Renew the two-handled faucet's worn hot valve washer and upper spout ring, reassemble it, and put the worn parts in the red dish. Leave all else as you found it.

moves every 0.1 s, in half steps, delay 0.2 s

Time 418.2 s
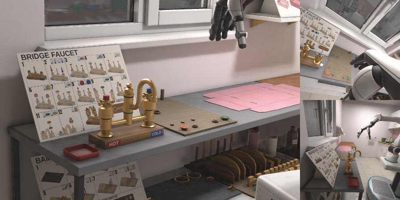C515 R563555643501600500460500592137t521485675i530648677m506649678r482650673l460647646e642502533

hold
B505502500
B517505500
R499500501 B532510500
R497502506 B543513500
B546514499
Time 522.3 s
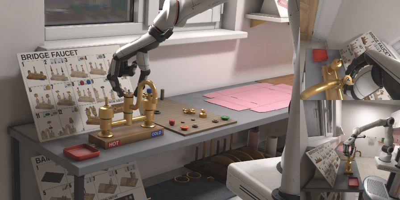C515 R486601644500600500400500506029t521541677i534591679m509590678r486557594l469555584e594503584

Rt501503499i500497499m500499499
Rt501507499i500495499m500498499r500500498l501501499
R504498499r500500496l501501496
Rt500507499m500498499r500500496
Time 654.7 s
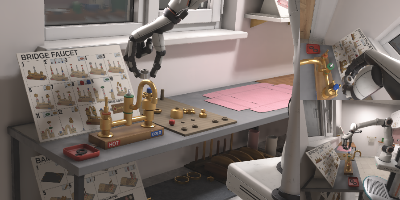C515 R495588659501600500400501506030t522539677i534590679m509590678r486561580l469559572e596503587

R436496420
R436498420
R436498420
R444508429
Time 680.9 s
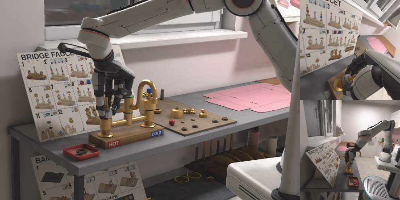C515 R470613629500600500532500595033t523538677i535592678m509591678r486561579l469560572e560518578

R503496500501436501500t499496499i500505500m500506500r500499502l500499502
R503496500500434503500t499496500r500496504l501496504
R501496499500434503500t499498500i499502500r500498508l500498506
R503496500500434503500t500501500r500499506l501498508
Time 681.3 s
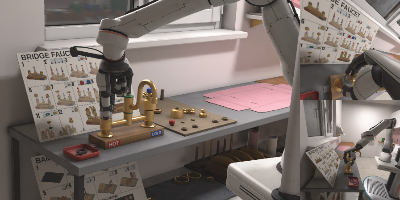C515 R470613629501600500483501599043t522534676i535598678m509597678r486559582l469558574e573509577

R501496499500434503500t500502500r500500504
R503496500500436503500r500500503l501499505
R503496500500442503500r500500503
R503496500498452504500r500500503l501500502
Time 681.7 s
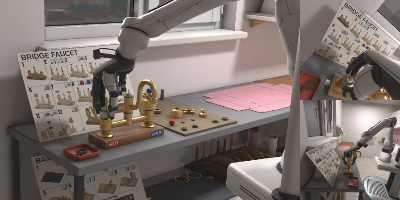C515 R470613629502600500438501579043t522535677i534598678m509598678r486557589l469556582e583505578

R503496500498456504500r500500503
R501496501499460501500r500500503
R501496501499464501500
R500498500497466503500
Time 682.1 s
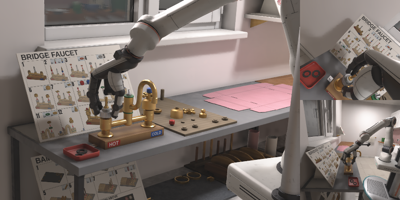C515 R470613629501600500416501553042t522535677i534598678m509598678r486557593l470556584e586504580

R503498500497466503500
R501498501500464503500
R500496500500464503500
R500498500499464501500
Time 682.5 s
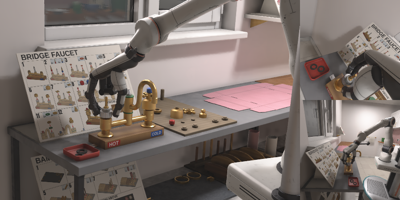C515 R470613629501600500405501530042t522535677i534598678m509598678r486557594l470556584e586505582

R501498499499460501500
R501496501499452501500
R500496500499446501500
R500498500497442503500
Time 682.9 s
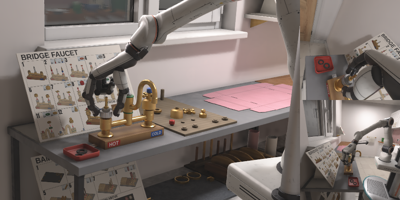C515 R470613629501600501400501504042t522535677i534598678m509598678r486557594l470556584e584506585

R501500499496438501500
R501498499497434500500
R500498500499434499500
R500500500497436500500
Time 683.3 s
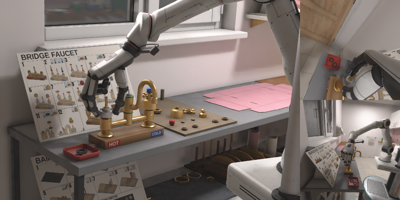C515 R469613629500600501411500454042t522535677i534598678m509598678r486557594l470556584e576512594

R501500499497436500500
R503500500499434499500
R501500499499434499500
R501500499499434499500
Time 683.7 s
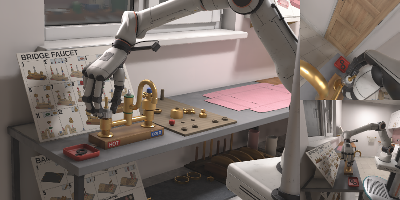C515 R469613629499600501438500421042t522535677i534598678m509598678r486557594l470556584e568518600

R500500497499436499500
R500500497499448496500
R500500497499464496500
R501498499500482497500
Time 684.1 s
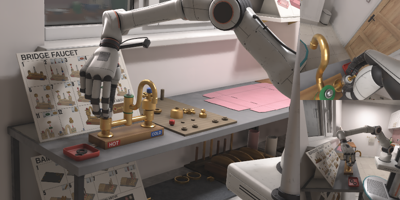C515 R469613629499600500486500401042t522535677i534598678m509598678r486557594l470556584e555533606

R503498497500494497500
hold
hold
Rt500503500i500497500m500497500
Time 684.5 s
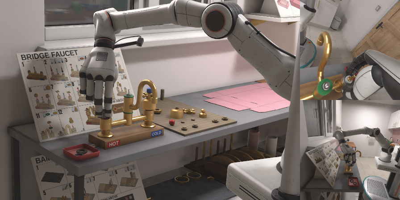C515 R469613629500600500494500400042t522535677i534598678m509598678r486557594l470556584e552537607

Rt500505500i500495500m500495500
Ri500495500m500495500
R503498500500504500500t500499500i500495500m500495500
R503500500500516500500i500495500m500495500
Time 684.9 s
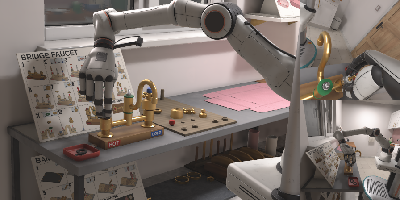C515 R469613629500600500494500400036t522538677i534594678m509594678r486557594l470556584e552537607

R504500502500530500500i500500499m500495500
R504498502501546501500t500504499i500498499m500499499
R504498502501558501500t500509498i499497499m500498498r500500498l500500498
R506496503500564503500t501513498i499494499m500495498r500500496l501500496
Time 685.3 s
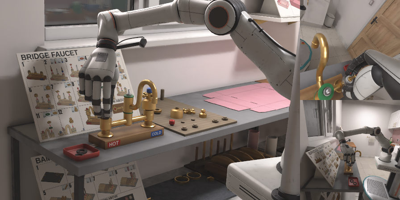C515 R469614629501600500478500402034t521536677i534592678m509591679r486557594l470556584e554534607

R504496502500566503500t502512498i499494499m500494498r500500496
R506496500501566504500i499493499r500500496l501501496
R506496500503566503500r500500496l501501496
R506496500503568503500r500500496
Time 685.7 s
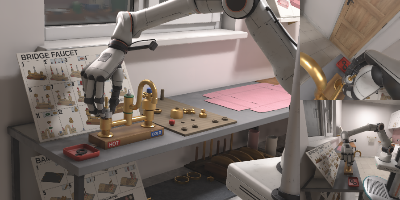C515 R469614629502600499436500423031t521539676i534591678m509591678r486557590l470556580e565522602

R504498502501566501500i499493498r500501496l500501497
R506498500501564501500r499501496l500501497
R506496500503564503500
R506496500503562503500r499501497l500501497
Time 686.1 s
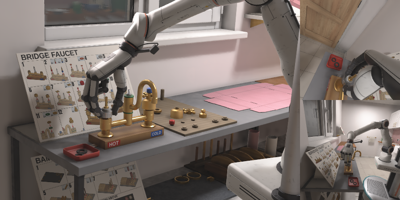C515 R469614629501600499407501463031t521539676i534591678m509591678r486558584l470557576e576512594

R506498500503556500500
R506498500503548500500
R504498499503542500500r500502499l500501499
R504498499503538500500
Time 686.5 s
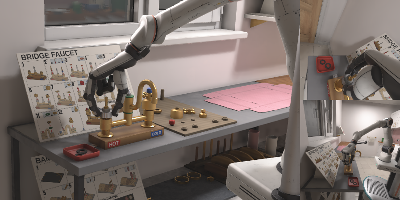C515 R470614629500600498401500511031t521540676i534591678m509591678r486558581l469559573e584506585

R504498499504536499500
R504498499503534500500r500502499
R504498499501534499500
R506498500501534499500
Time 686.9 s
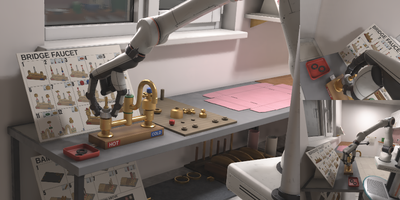C515 R470614629500600499408500538031t521540676i534591678m509591678r486560580l469560572e586505581

R504498499501534499500
R504498499501538499500
R504500499503542497500
R504500499503544497500
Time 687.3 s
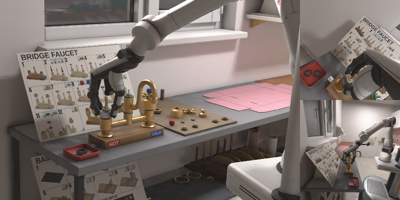C515 R470614629499600498421501561031t521540676i534591678m509591678r486561579l469560572e586504579

R503500500501552499500
R504500502501560499500
R504498499503566497500
R504500499503566497500
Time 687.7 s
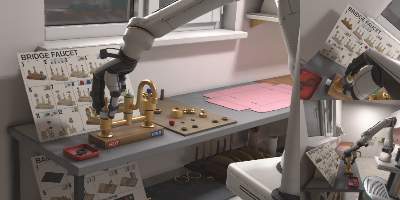C515 R470614629499600499445501583030t522539677i534591678m509590678r486561579l469560572e583505578

R504500499500566497500
R504500499500566497500
R503500500500566497500
R503500500500562497500m499496499
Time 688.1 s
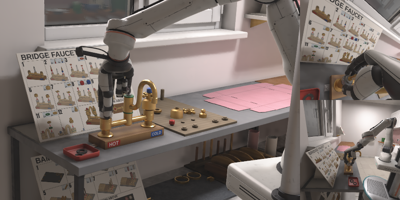C515 R470614629499600500498500600030t522539677i534591678m509590677r486561579l469560572e571511577

R504500499500550497500
R504500499500538497500
R504500499499520499500
R503500500499506499500
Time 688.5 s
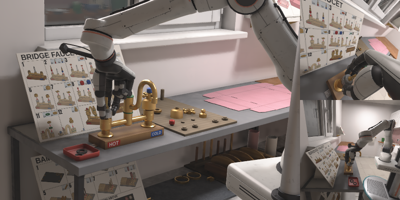C515 R470613629499600500534500594030t522539677i534591678m508589678r486561579l469560572e562516577

hold
hold
Rt500506499i499496499m500499500
R504500502500496500500t500499500i500499500m500499500
R504500502500484500500i500501500m500501500
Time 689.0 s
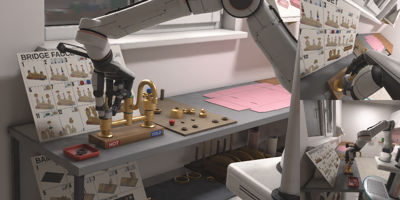C515 R470614629500600500539500592031t522539677i534591678m508589678r486561579l469560572e559519578

R504500502500470500500t500499500i500502500m500502500
R503498500500454500500t500499500i500503500m500503500
R503496500500440500500t500498500i500503500m500503500
R503496500500434500500t499497500i500505500m500506500r500497504l501498504
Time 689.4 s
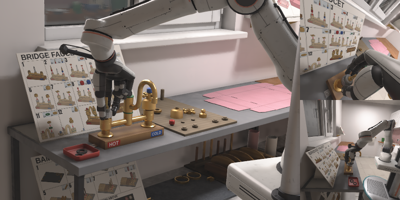C515 R470614629500600500525500597035t522536677i534593678m508591678r486561579l469560572e562516578

R501496499500434503500t499498500r500496505l500498504
R500496500500434503500t499500500r500497509l501497508
R503496500500434503500r500499507l500499505
R503496500500432503500t500501500m501501500r500499505l500500504
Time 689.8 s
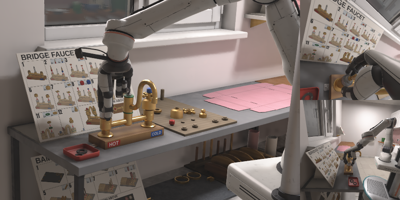C515 R470614629501600500471500596043t522534677i534598678m508597678r486557586l469557577e576508577

R503496500498434504500r500500503l500500502
R501494501498444504500r500500503l501500502
R501494501500452503500r500500503l501500502
R500496500500458503500l501500502
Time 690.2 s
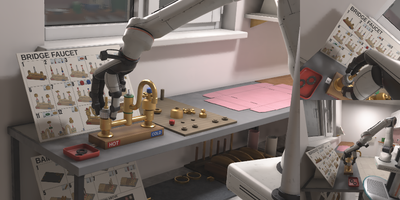C515 R470614629501600500431501572043t522534677i534598678m509598678r486557592l469556582e584505578

R501496501500462503500l500499502
R501496501499464501500
R501496501497464503500l500499501
R501496501498464504500
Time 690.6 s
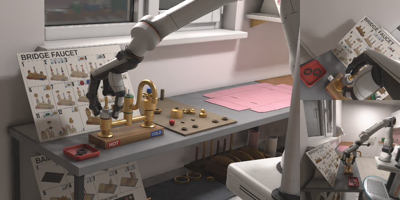C515 R470614629501600500413501549043t522535677i534598678m509598678r486557594l469556584e586504580

R501496501500464503500
R501496501499464501500
R501498501499466501500
R501496501500462503500
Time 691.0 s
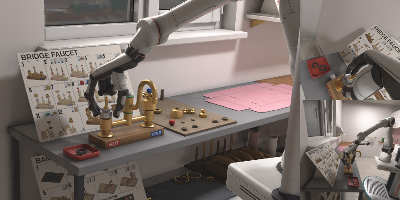C515 R470614629501600500403501524043t522535677i534598678m509598678r486557594l469555585e585505583

R501496501500454503500
R499496501499448501500
R499498501499444501500
R501498501499438501500
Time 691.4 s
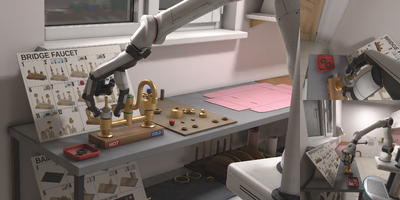C515 R470614629501600501400501496043t522535677i534598678m509598678r486557594l469555585e583506586

R501498501499434501500
R501498501497434500500
R501498501497434500500
R500498500497434500500
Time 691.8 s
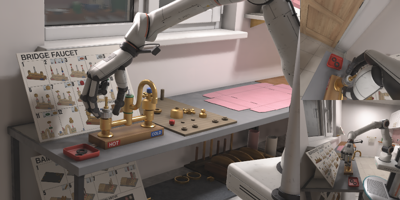C515 R469614629500600501413500451043t522535677i534598678m509598678r486557594l469555585e576511593

R500500500499434499500
R501500501499434499500
R501500501499434499500
R501500499499436499500
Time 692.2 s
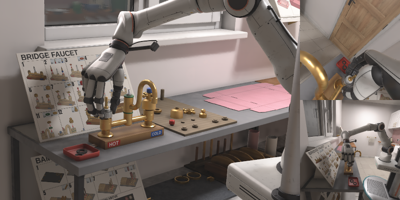C515 R469614629499600501452500412043t522535677i534598678m509598678r486557594l469555585e563524603

R500500497500446497500
R501500499500460497500
R501498499500478497500
hold
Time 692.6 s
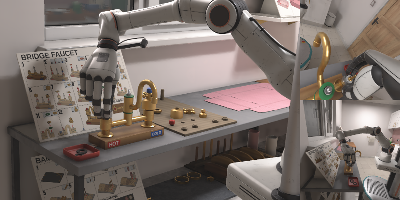C515 R469614629499600500488500401043t522535677i534598678m509598678r486557594l469555585e555533606

hold
R503500500
hold
hold
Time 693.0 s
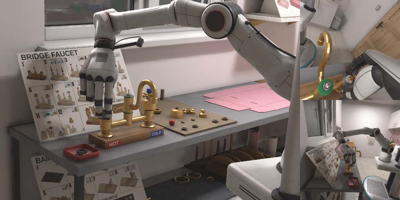C515 R469614629500600500494500400043t522535677i534598678m509598678r486557594l469555585e552537607

hold
R503498500
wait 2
Rt500504500i499497500m500498500
Rt500506500i499494500m500495500
Rt500506500
R504496499500502500500t500506500i500494500m500495500
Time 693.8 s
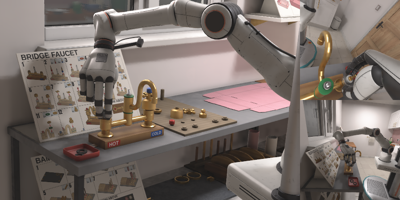C515 R469614629500600500494500400039t522537677i534596678m509597678r486557594l469555585e552537607

R504496499500514500500t500500499i500499500m500495500
R504494499500530500500t500502499i500498499m500499500
R503494500499546501500t501508498i500496499m499498499r500500499l501500499
R503496500500560503500t502513497i499494498m499496498r500500496l501501496
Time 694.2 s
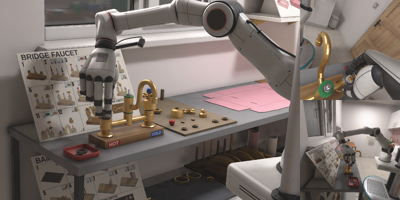C515 R469614629501600500483500402034t521538677i534593678m509592679r486557594l469555585e554534606

R503496500500566503500t502516496i499493498m500494497
R504494499501566501500t502515497r500500496l501501496
R504494499501566501500m500495498r500500496l501501496
R504494499501566504500r500500496
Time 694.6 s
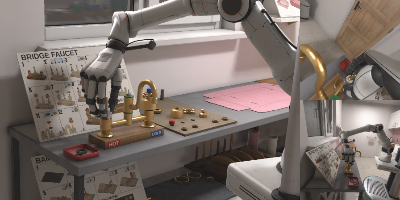C515 R469614629502600500440501420031t521540677i534592678m509592678r486557589l470556580e565522602

R504494499501566504500r500501496l500501497
R503494500503566503500i499493498r500501496l500501497
R503496500501566501500
R504496499503566503500m500494498r499501497l500501497
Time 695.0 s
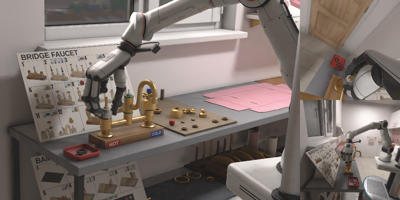C515 R470614629501600499409501458031t521541677i534593678m509592678r487557584l470558576e576512594

R504496499503560503500
R504496499501556501500i498492498r499502498l500501498
R503496500503550500500
R503496500503542500500
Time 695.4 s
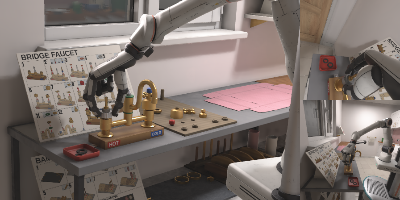C515 R470614629501600499400501497031t521541677i534593678m509592678r486558581l469559573e582507588

R503496500503538500500t502513497r500502499
R503496500503536500500
R503496500503534500500
R503498500503534500500
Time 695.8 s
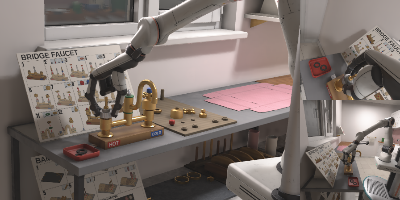C515 R470614629500600499404501529031t522541677i534593678m509592678r486560580l469559572e586505583

R503498500501534499500
R503498500501534499500
R503498500501538499500
R503498500501542499500
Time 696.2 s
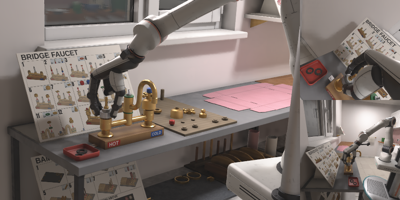C515 R470614629500600499417500555031t523541677i534593678m509592678r486561580l469559572e586504580

R503498500501544499500
R504498502501552499500
R504498502501562499500
R503498500501564499500
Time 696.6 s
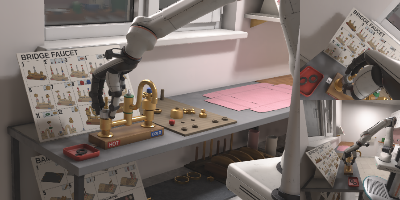C515 R470614629500600499440501580031t523541677i534593678m509592678r486561580l469559572e583505578

R503498500501564499500t498514496
R503498500501564499500
R503498500500566497500
R506498500500564497500
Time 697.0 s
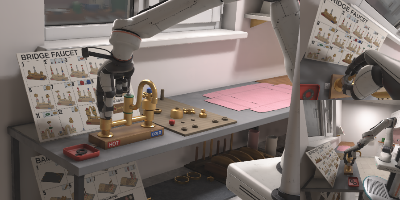C515 R470614629499600499479500598031t523540677i534593678m509591678r486561580l469559572e577508577

R506498500500562497500
R506498500499552496500
R506500500499540496500
R506500500499522499500
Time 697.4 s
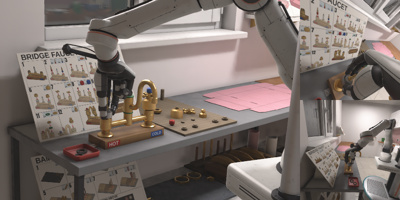C515 R470614629499600500531500595031t522539677i534592678m509591677r486561580l469559572e562516577

hold
hold
R503498500500500500500
hold
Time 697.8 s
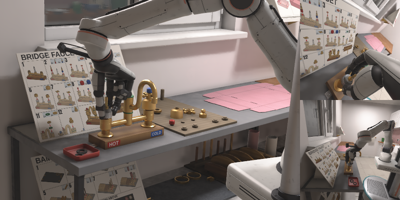C515 R470614629499600500540500592031t522539677i534592678m509590677r486561580l469559572e559518578

hold
hold
R503498500500500500500
hold
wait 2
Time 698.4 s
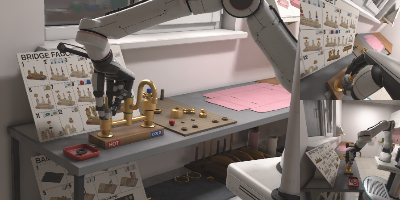C515 R470614629499600501541499591031t521539677i534592678m509590677r486561580l469559572e559519578

Rt501514497i499494499m500497499
R504498502499496499500t500507499i500497500m500498500
R506498500497492497500t500499500i500500499m500499500
R506500500497484497500i500501500m500501500
R504500502497472500500t499499500i500502500m500502500r501500500l499500500
R503498500499454501500t500499500i500502500m500503500
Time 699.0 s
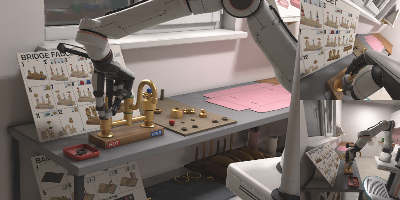C515 R470613629500600501538499593033t522537677i534593678m509591678r486561580l469559572e560518578

R503496500499440501500t500497500i500503500m500504500
R503496500500434500500t500497499i500504500m500505500r499498505l501500503
R501498499500432503500t500499499l502497507
R501498499500432503500r500496506l502496506
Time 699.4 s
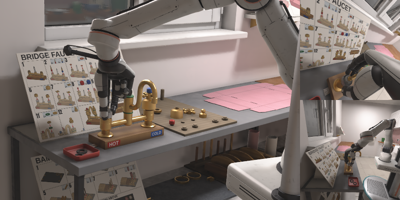C515 R470614629501600500509500600038t521535677i534595678m509594678r487561580l468559572e567513577

R503496500500434503500t500501500r500498508l501498506
R501496499500434503500l500501504
R501498499499434501500r499501505l500501504
R501496499497442503500
